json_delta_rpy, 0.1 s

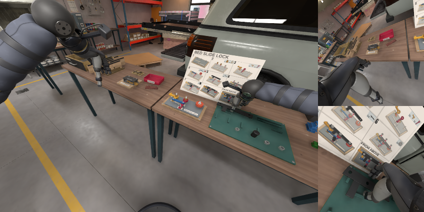R 586 -485 26, 3 -2 -100, 73 -69 3, 46, tips 15 16 125, 23 77 125, 6 77 125, -10 41 66, -22 39 60. L 574 203 248, 0 0 -100, -100 0 0, 96, tips 15 12 123, 21 -106 124, 4 -106 125, -13 -107 122, -28 -104 102. Base. Camera 134 -5 453, 75 -5 -66, -6 -100 0

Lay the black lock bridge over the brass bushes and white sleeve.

{"right": {"position": {"x": -0.1, "y": -0.1, "z": -2.1}, "grip": 0.39, "thumb": {"thumb_x": 0.0, "thumb_y": 1.1, "thumb_z": 0.0}, "index": {"index_x": 0.0, "index_y": -0.9, "index_z": 0.0}, "middle": {"middle_x": 0.0, "middle_y": -1.2, "middle_z": 0.0}}}
